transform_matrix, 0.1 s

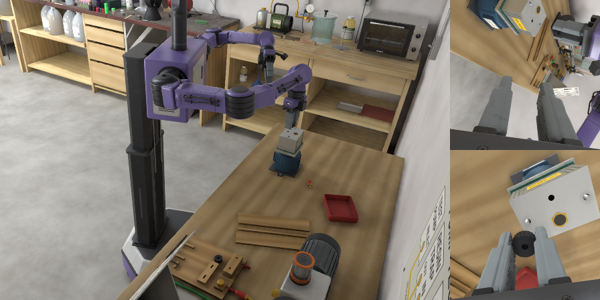R 530 -56 240, 0 0 -100, 53 85 0, 24. L 415 201 331, 19 -80 -57, 15 -55 82, 30. Base. Camera 451 -1417 934, -11 84 -53, 98 17 6
right matrix: -0.846 0.533 -0.005 0.530 0.533 0.846 -0.002 -0.056 0.003 -0.004 -1.000 0.240; gripper: 0.024
left matrix: 0.970 0.149 0.191 0.415 0.242 -0.555 -0.796 0.201 -0.013 0.818 -0.574 0.331; gripper: 0.030
base: 0.000 0.000 0.000

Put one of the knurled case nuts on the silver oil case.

right matrix: -0.855 0.518 0.000 0.533 0.518 0.855 0.005 -0.054 0.003 0.004 -1.000 0.230; gripper: 0.000
left matrix: 0.970 0.149 0.190 0.415 0.241 -0.555 -0.796 0.200 -0.013 0.819 -0.574 0.331
